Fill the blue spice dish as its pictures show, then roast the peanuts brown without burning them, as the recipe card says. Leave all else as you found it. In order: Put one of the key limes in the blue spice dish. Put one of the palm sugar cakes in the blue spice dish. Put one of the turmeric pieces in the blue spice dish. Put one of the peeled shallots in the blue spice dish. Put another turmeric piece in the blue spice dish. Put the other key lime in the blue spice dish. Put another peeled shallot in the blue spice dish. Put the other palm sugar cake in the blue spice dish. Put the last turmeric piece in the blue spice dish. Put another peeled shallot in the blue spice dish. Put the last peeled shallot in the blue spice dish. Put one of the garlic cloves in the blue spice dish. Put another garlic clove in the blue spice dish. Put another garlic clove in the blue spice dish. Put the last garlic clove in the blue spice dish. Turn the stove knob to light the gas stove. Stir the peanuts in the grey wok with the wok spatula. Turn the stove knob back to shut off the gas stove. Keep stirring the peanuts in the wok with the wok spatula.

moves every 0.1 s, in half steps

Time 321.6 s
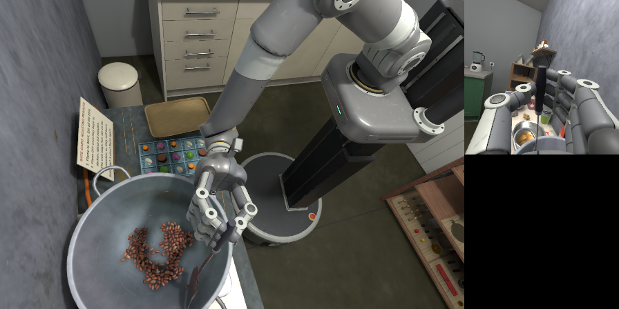C558 R523617281503474404402482502009t500481676i530515677m500514677r470513678e551542361

R473556510509500513500
R467556508509502515500
R466538506509504517500e498522478
R468524504511504517500e506510477
R468518502511504517500
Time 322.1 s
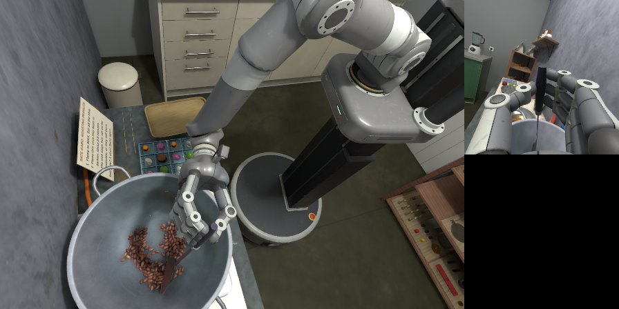C558 R514629282505483401405467501009t500481676i530515677m500514677r470513678e549550357

R464512503511506517500
R464502505511506517500
R472482504513504515500
R474468504513502513500
R470472506515502515500
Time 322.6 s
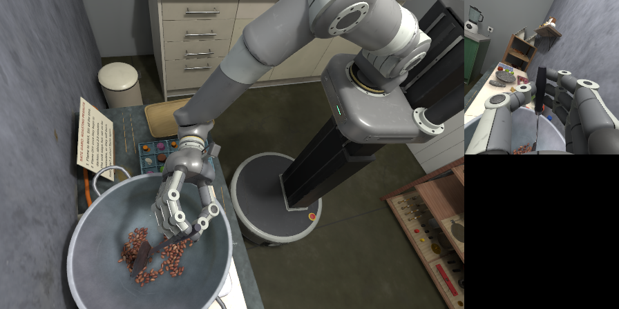C558 R505628283503495400411454499009t500481676i530515677m500514677r470513678e553546354

R466488506517502515500e522482478
R466506506517502515500
R474518504515500513500
R500524502508500501500
R524526500501502488500
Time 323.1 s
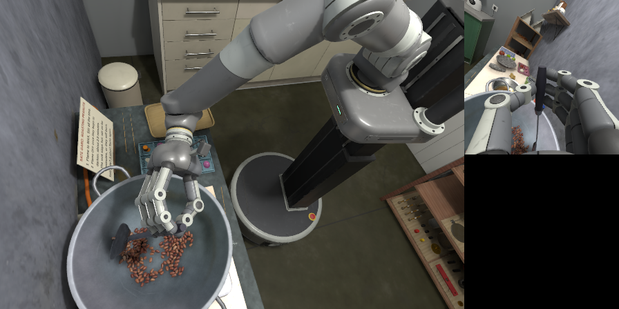C558 R499630285503509400416446493009t500481676i530515677m500514677r470513678e556544350

R538516497497502482500
R538504495497500482500m500481491r500487494
R536494495499500482500
R536490495499500482500e510484501
R536486495497498482500e512484499
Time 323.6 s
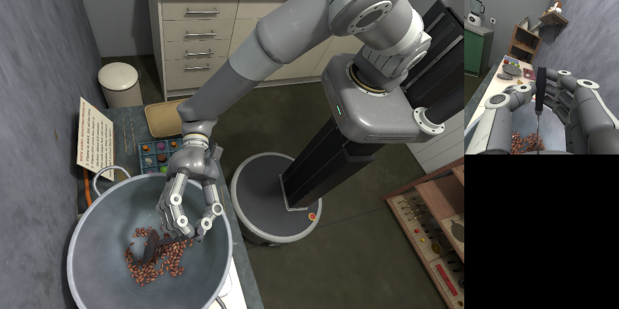C558 R509631283503507400408462495009t500481676i530514677m500514677r470513677e557542351

R534482496499498484500
R528466496503500486500
R522448498507500485500
R522452498513500485500
R524464498517500485500
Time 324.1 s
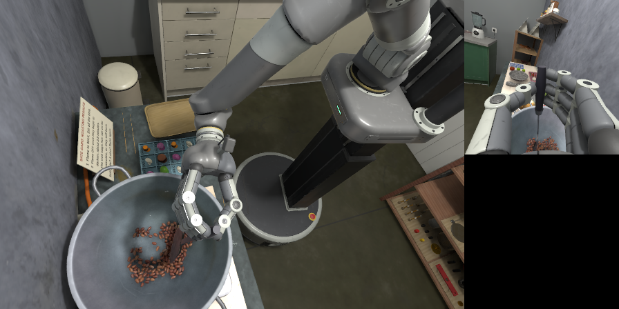C558 R516622283504511401403476494009t500481676i530514677m500514677r470513677e566530352

R526470496519500485500
R524468496519502485500e556454498
R522474498517502485500e550462498
R518490499513502489500
R496526500506500502500
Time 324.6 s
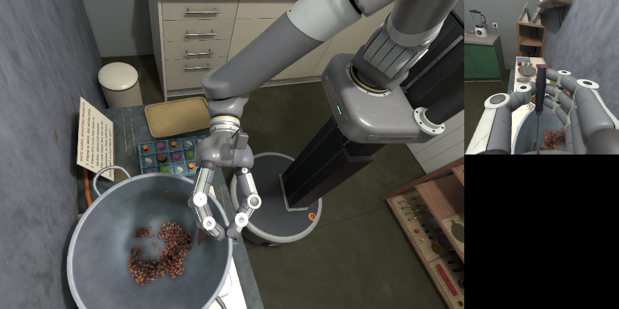C558 R523616282505526404401491493009t500481676i530514677m500514677r470513677e579519352

R476556504499496514500
R464558505495494518500
R464542507495496520500
R468528506495496520500e471538486
R468520506495496520500
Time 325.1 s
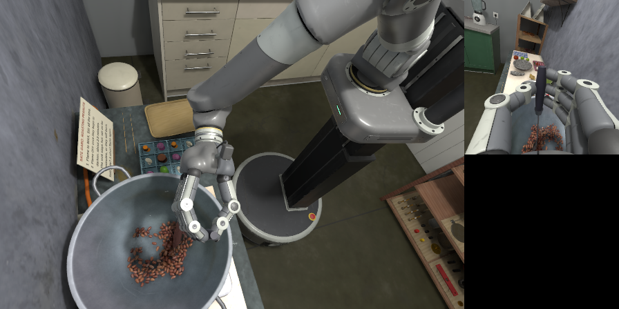C558 R515628283505524403404475489009t500481676i530514677m500514677r470513677e568531348

R464518507495498520500
R464510507491500519500
R478488504485500515500
R486470501479500512500
R490480499475500510500
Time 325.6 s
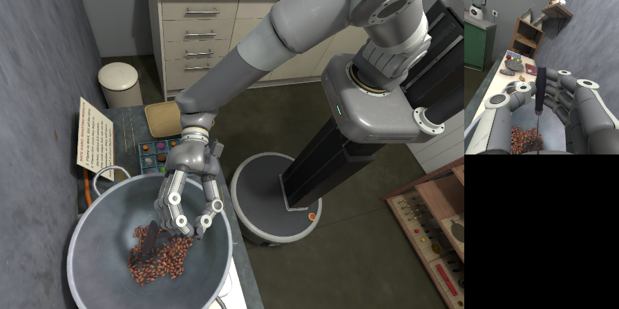C558 R507627284503513401409459492009t500481676i530514677m500514677r470513677e561537351

R486496497471500510500
R484504495471500510500e451554520
R486506495471500510500e455556519
R487514491471502510500e455566519
R487520491475502510500
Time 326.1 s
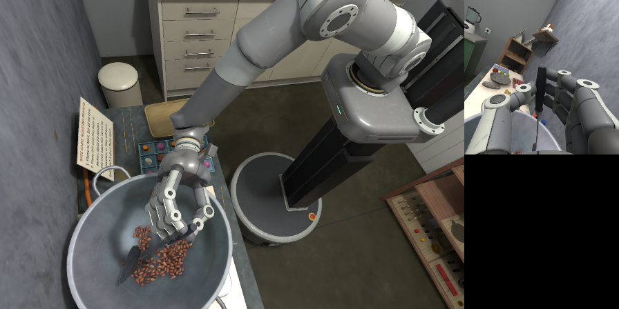C558 R503628282503486401413450505009t500481676i530514677m500514677r470513677e548551356

R492514495484502507500
hold
hold
hold
hold
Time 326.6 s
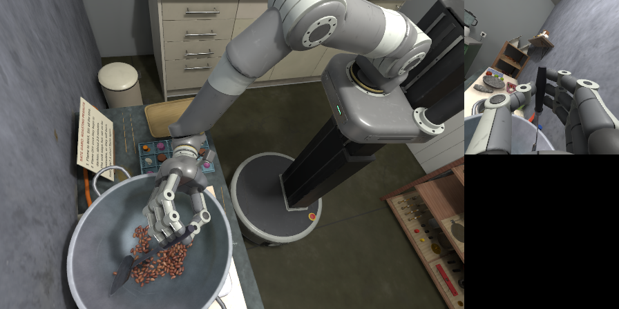C558 R502630281502479402415448509009t500481676i530515678m500514677r470513677e545556358

hold
hold
R516510501501498492500
R532518504505498484500
R538510503509498481500
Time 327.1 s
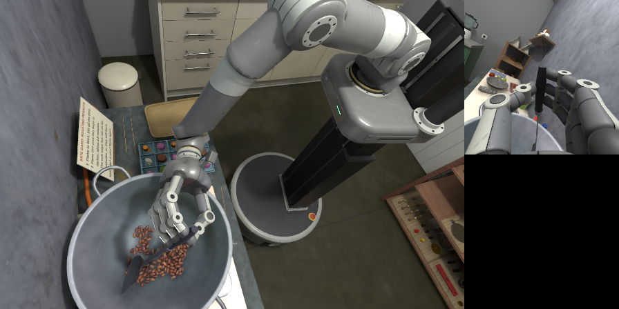C558 R506632282502481402412454507009t500481676i530515678m500514677r470513677e546556358

R538494503509496481500
R536482501509496481500
R536474499509496481500e529452492
R532456500509496483500e538440493
R528444500511496483500e544432499
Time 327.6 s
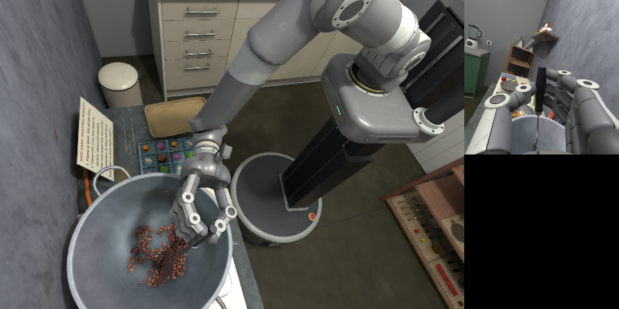C558 R515626282502489401405470501009t500481676i530515678m500514677r470513677e553543356

R528448498511496483500
R530460498511498483500
R530476494511498481500
R524494494511498485500
R500524500508500499500
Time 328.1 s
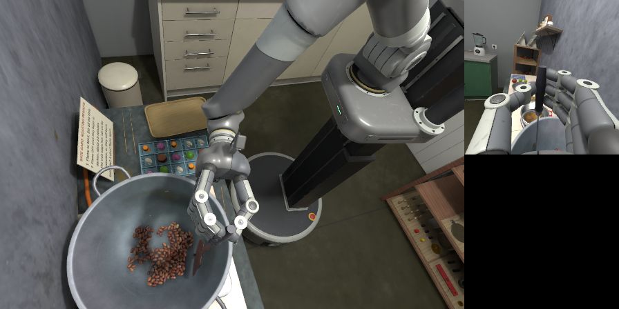C558 R523618281503500400401487497009t500481676i530514677m500514677r470513677e564529356

R476550506505500514500
R462550505503500518500i500485493r500487495e474544480
R462536505501500520500
R466526504504500522500
R464520507504500522500
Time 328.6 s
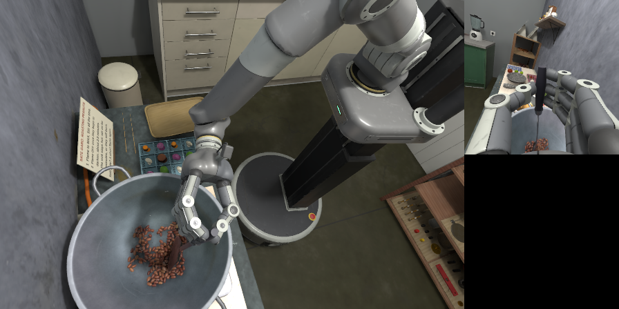C558 R515629282503504400404471496009t500481676i530514677m500514677r470513677e558538353

R462512507503500520500
R464502507507502518500
R472482506513502515500
R478468506519500511500e539464483
R479472510525498510500
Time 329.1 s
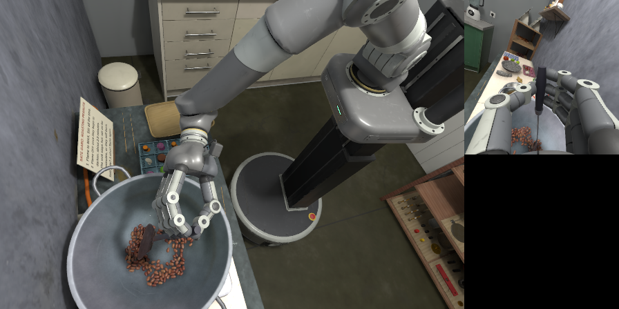C558 R506628284502514401410458492009t500481676i530514677m500514677r470513677e561537350

R475486512527498510500
R473500514525500510500
R479510514521500509500
R504520502508500499500
R527528492497502488500
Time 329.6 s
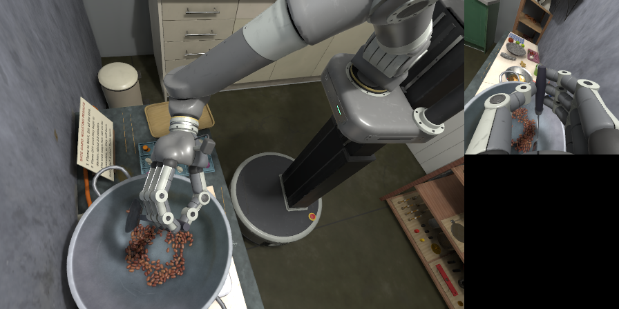C558 R501629286502532405412455483009t500481676i530514677m500514677r470513677e566533347

R535522487491504483500
R535506487489506483500e498502500
R537494489489504485500e502496502
R537486489489502485500e503490508
R532478494487502485500
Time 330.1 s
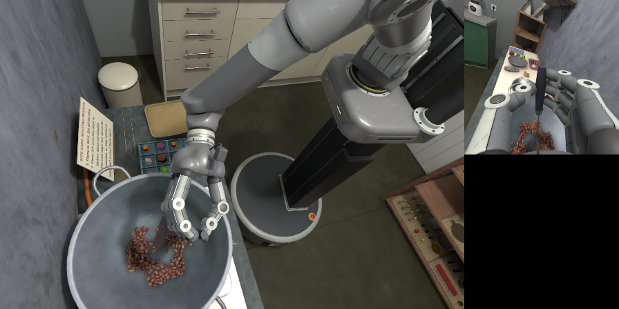C558 R511630283502522403406468490009t500481676i530514677m500514677r470513678e566533348

R526470494485502487500
R520464497479502491500
R518466499473500494500
R518476499471498494500
R516484499471498494500
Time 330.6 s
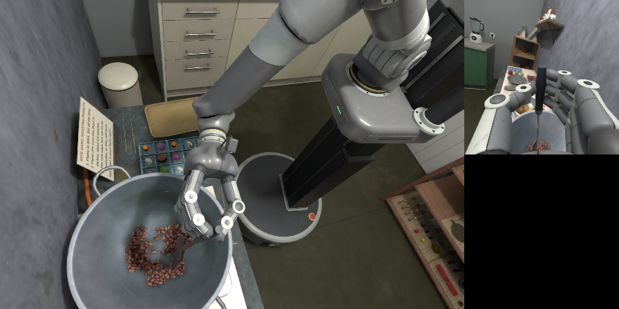C558 R517621282503501400403476497009t500481676i530514677m500514677r470513678e561533355

R518486499470498494500e461532521
R518486497470498494500
R518490495472498496500
R514496495476498496500
R508498497486498497500
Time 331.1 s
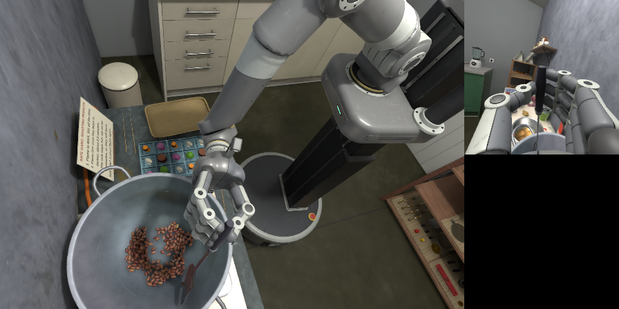C558 R522618281503475403402481502009t500481676i530514677m500514677r470513677e551542361

hold
R502500500498500500500
hold
hold
hold
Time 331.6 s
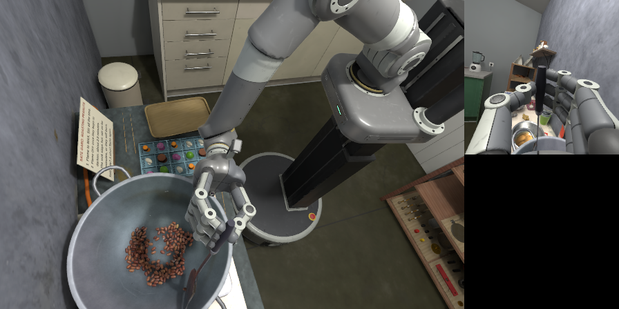C558 R522618281503473404402481502009t500481676i530514677m500514677r470513677e550544361

hold
hold
R486528503504502506500
R472554506511504513500
R466552506513504515500e498526474
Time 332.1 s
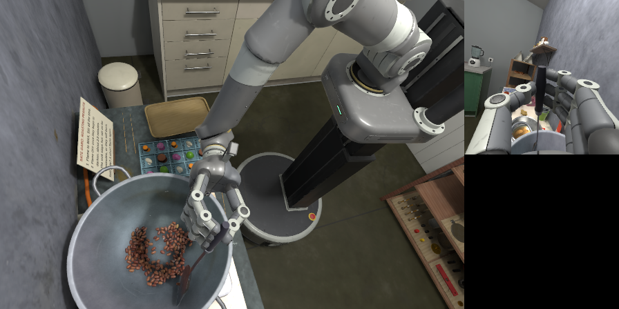C558 R519624281503477403403477503009t500481676i530514677m500514677r470513677e549547360

R468536504511506517500e504514476
R470524504511506517500
R466516506511504517500
R464508507511504517500
R468500504513504515500
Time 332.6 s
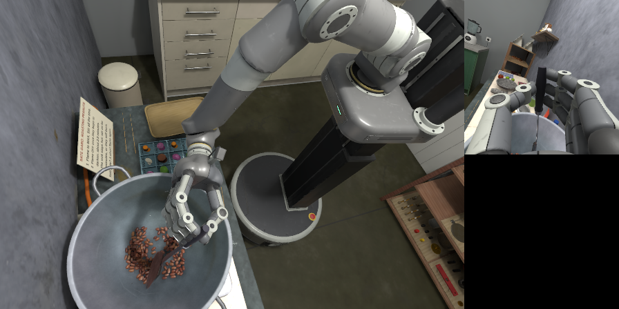C558 R510631283502488401408461503009t500481676i530515677m500514677r470513677e550550355

R472482504513504513500
R474468504513504513500
R472474506515502513500e531470480
R468490506517502515500e524482478
R466506504517502515500e515494481
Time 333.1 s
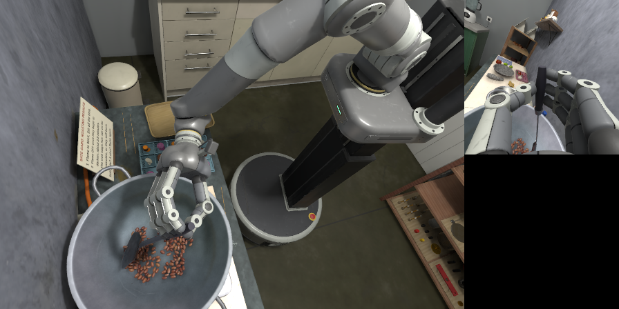C558 R502627284501502400414449498009t500481676i530515677m500514677r470513677e556543351

R472518506515500511500
R498526504508500499500
R526524498501502490500
R540516495499502484500
R538504495497500482500
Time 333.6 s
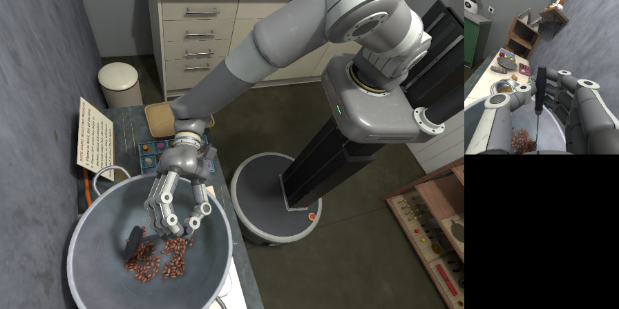C558 R503633284500509400412452496009t500481676i530514677m500514677r470513677e557544349

R536494495497500482500
R534490496497500482500
R536486495499498482500e512484499
R534482496499498482500
R528464496503498484500
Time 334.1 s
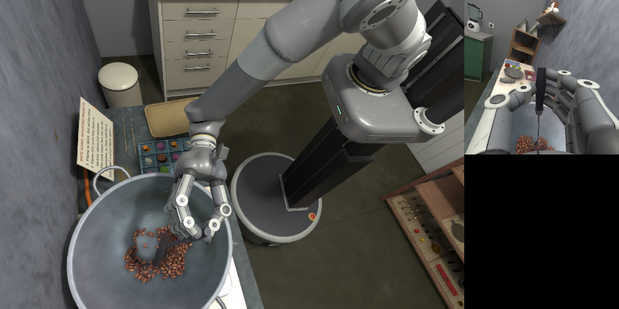C558 R513629282502506400405468496009t500481676i530514677m500514677r470513678e559539350

R522450498509500485500
R522452498513500487500
R526464496515500485500
R522470494517502485500e558452496
R522470496519502485500t500528487i500486495m500482492r500486494
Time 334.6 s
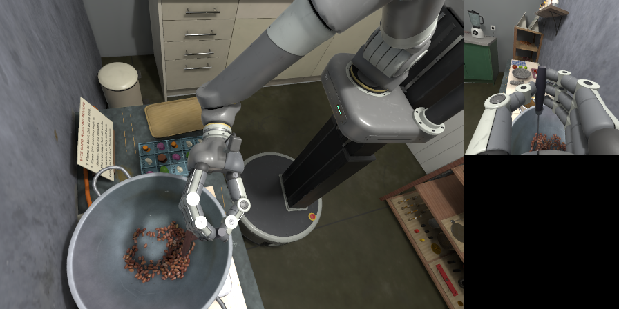C558 R519619282503518402402483494009t500481676i530514677m500514677r470513678e573524351

R524474496517502485500
R518488499515502489500
R496526502508500501500
R476556504499496512500
R464558505495494518500e450554478
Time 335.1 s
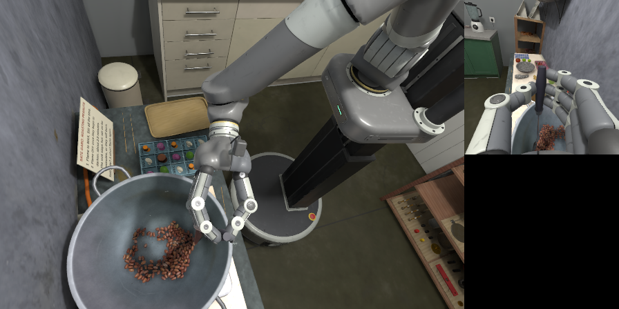C558 R521622282503527404401487493009t500481676i530514677m500514677r470513677e576523350

R464542507495496520500e461546481
R469528508495496520500e467538488
R469520508495496520500
R464518507495498520500
R466510506493498519500
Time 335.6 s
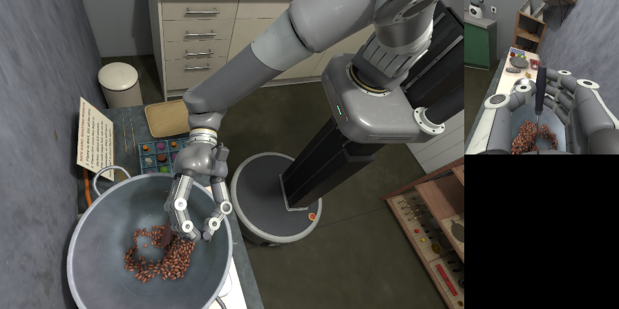C558 R511630283502523403406468490009t500481676i530515677m500514677r470513677e566534347

R476488504485500515500
R486470501479500512500
R486478501475500512500
R486496499473500512500
R484506495471500512500e453552517
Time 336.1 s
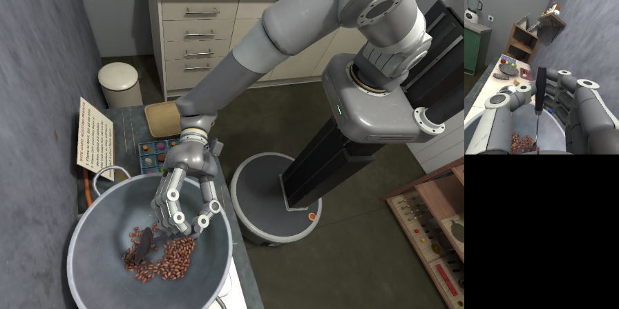C558 R506627283501504400411455497009t500481676i530515678m500514677r470513677e557540352

R484506495471502512500
R485514493473502512500
R485520491475502510500
R490514495484500505500
hold
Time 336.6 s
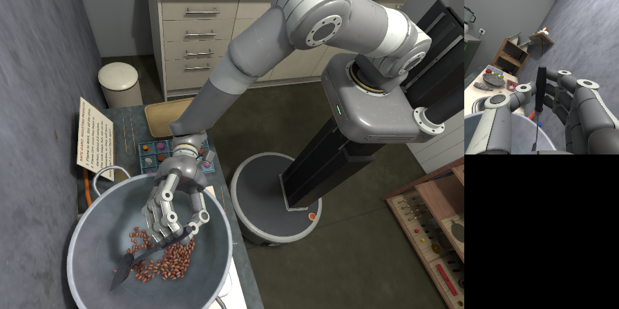C558 R501630281501481402415448509009t500481676i530515678m500514677r470513677e546555357

R502498500500500502500
hold
R500500500i500485493
hold
hold
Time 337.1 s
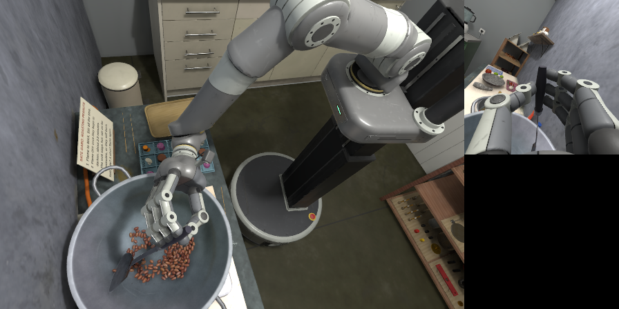C558 R501630281501481402415448509009t500481676i530515677m500514677r470513677e546555357

R516510501502500494500
R530520502503500488500
R536512501505498484500
R534496502507496483500e516474493
R534488502507496483500e521468490
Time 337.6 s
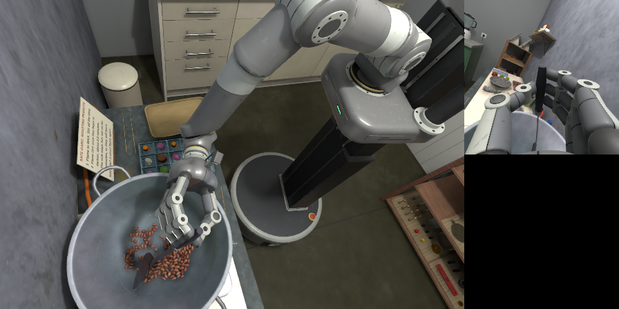C558 R508632282500485401409458506009t500481676i530515677m500514677r470513677e548552356

R534484502507496483500
R530468500507496483500
R524452498507498485500
R526452498507498485500
R528458498507498483500
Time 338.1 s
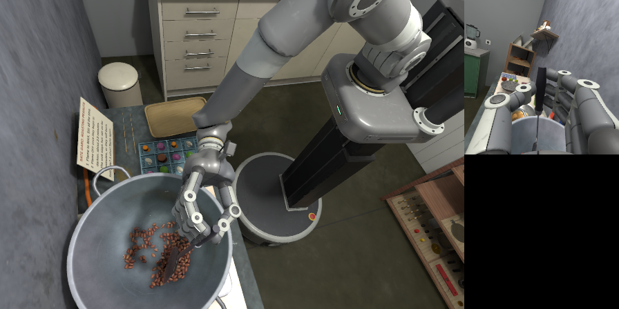C558 R517623281500492400404472502009t500481676i530515677m500514677r470513677e556538356

R530464496509498481500e540450497
R528468496509498483500e542454495
R528478494509498483500
R522494496509498485500
R500522500506498500500
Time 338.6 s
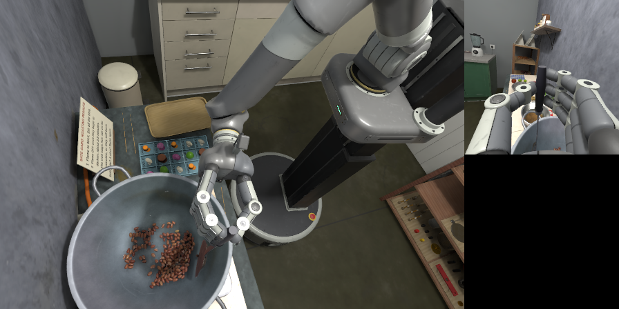C558 R524617280501501400401489499009t500481676i530515677m500514677r470513677e566527356

R478548504503500512500
R466550506503500518500
R466538506503500518500
R468528506503500520500e485530485
R468524506503500520500e489526485
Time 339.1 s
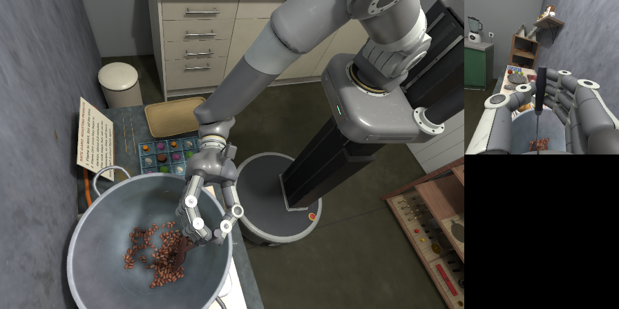C558 R516628282501504400403474498009t500481676i530515677m500514677r470513677e560537353

R466520504503502518500e491522489
R464514507503502518500
R470494506505500516500
R474478506509500513500
R478474506515500511500
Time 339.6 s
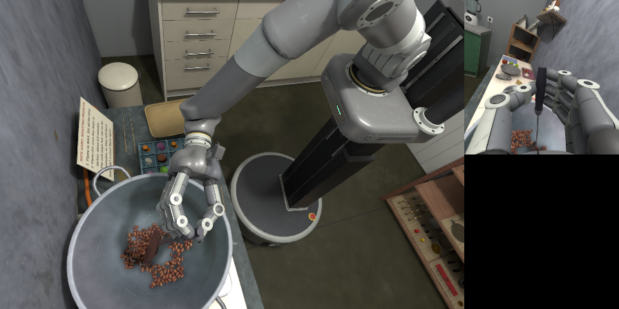C558 R507629283500509400409460496009t500481676i530515677m500514677r470513677e559538351

R480480507523500510500
R477484510525500510500
R477490512523500508500
R477500514523498508500e525490480
R483510513521498507500e517500479
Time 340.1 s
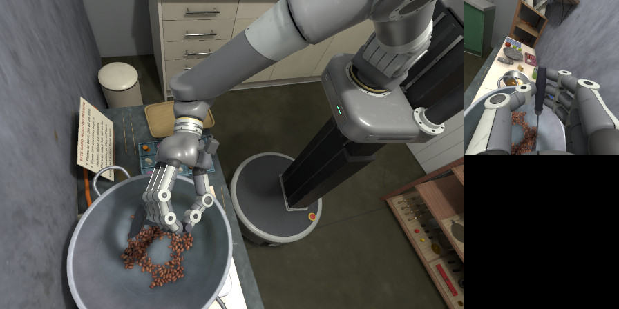C558 R501626286500530405412454486009t500481676i530515677m500514677r470513677e567532347

R504522502508500499500e503508488
R525530490495504490500e492512497
R535522485489506485500e492508501
R537506487489506483500e496500504
R537494489489504483500e499494508
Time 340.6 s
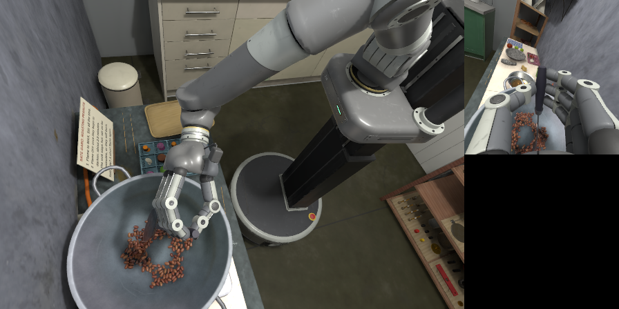C558 R507632284500527404408462489009t500481676i530515677m500514677r470513677e567534346

R535488491489502483500e501492510
R531480492489502485500
R527470492485502487500
R524462496479500491500
R520464499475500494500
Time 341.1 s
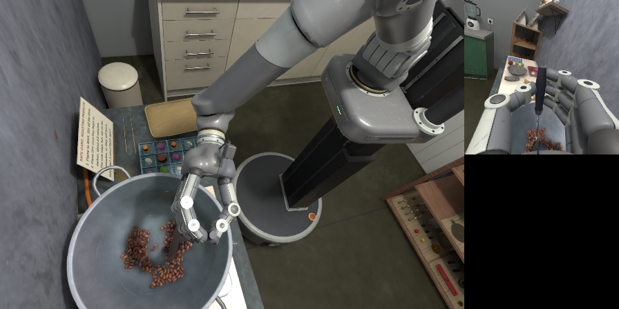C558 R516625282501513401404474496009t500481676i530515677m500514677r470513677e566531351

R518472499473500494500
R520480497471498494500
R520482497471498494500
R520484499471498492500e463530521
R520488497471498492500e463534517
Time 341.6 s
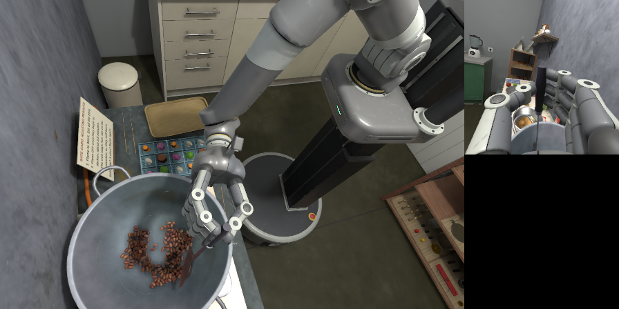C558 R521618281501487401402480501009t500481676i530515677m500514677r470513677e558535357

R518494495475498494500
R510496497484498497500
hold
hold
hold
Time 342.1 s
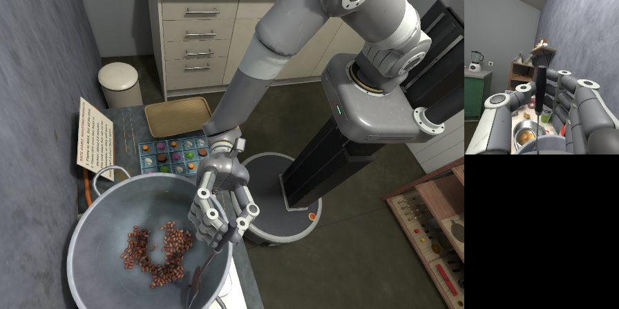C558 R523617280502475403401483503009t500481676i530515677m500514677r470513677e553540360

hold
hold
hold
R486530503505502508500
R472558504511504513500
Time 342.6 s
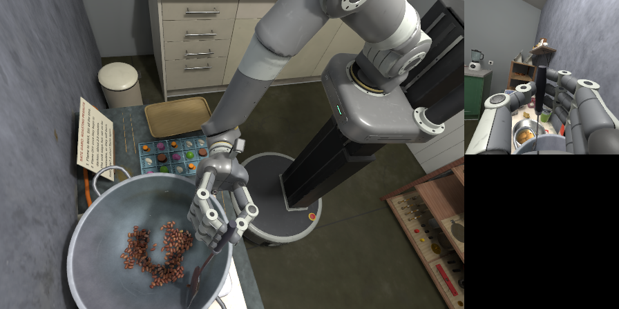C558 R522619280502477403402481503009t500481676i530515677m500514677r470513677e552542359

R464556505511506515500
R466538504511504517500e498522478
R468526506511504519500e504512478
R466520504511506519500e505508484
R464516505511506517500e507504485
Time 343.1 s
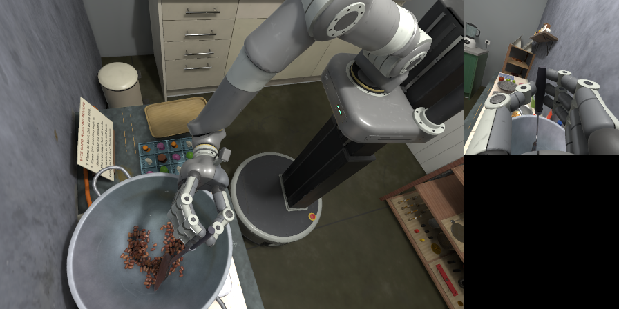C558 R513630281500488401407465504009t500481676i530515677m500514677r470513677e551548354

R464506507511504515500e511496485
R470484506511502513500
R474464504513502513500
R472470506515502515500
R469488508517502515500
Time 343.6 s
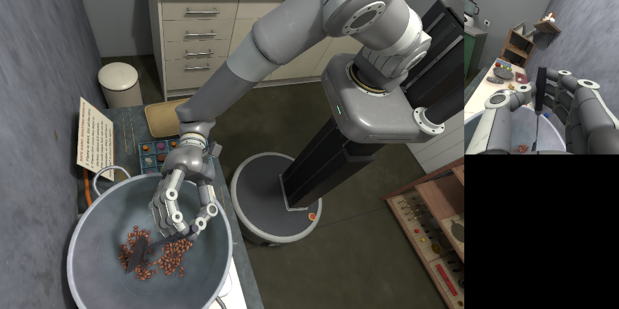C558 R504627283499500400412452501009t500481676i530515677m500514677r470513677e556543351

R464506507517502515500
R470518506513502513500
R500526502506500502500
R526526498501500488500e501508490
R536514495499502482500
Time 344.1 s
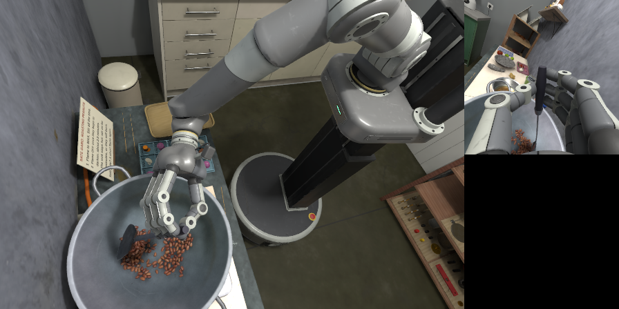C558 R501632284499509400414449496009t500481676i530515677m500514677r470513677e557544348

R538502495497502482500
R536496495497500484500
R534492496497498484500
R534488494497498482500
R536482493499500482500
